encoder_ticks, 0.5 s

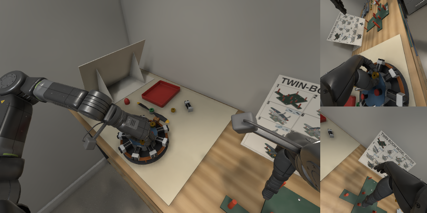R joints 114 49 -67 102 -103 99 -131, 527 -231 1075, 0 0 -100, 100 0 0, 96, tips 15 -12 123, 21 106 124, 4 106 125, -13 107 122, -28 104 102. L joints 130 53 -106 126 90 -55 12, 441 128 939, 18 15 -97, -50 87 4, 17, tips 15 -31 125, 24 -62 125, 6 -63 125, -10 -40 62, -21 -39 56. Torso joints 177. Base. Camera 282 -156 1398, 51 53 -68, 67 -74 -8
3348,2610,1290,3214,876,3170,559,96,15,-12,123,21,106,124,4,106,125,-13,107,122,-28,104,102,3524,2655,847,3485,3067,1420,2181,17,15,-31,125,24,-62,125,6,-63,125,-10,-40,62,-21,-39,56,177,0,0,2048

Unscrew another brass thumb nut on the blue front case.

3344,2611,1288,3214,874,3166,559,96,15,-12,123,21,106,124,4,106,125,-13,107,122,-28,104,102,3581,2462,810,3510,2898,1118,2958,2,16,-47,120,23,-56,124,5,-55,122,-10,-40,58,-21,-40,52,178,0,0,2048
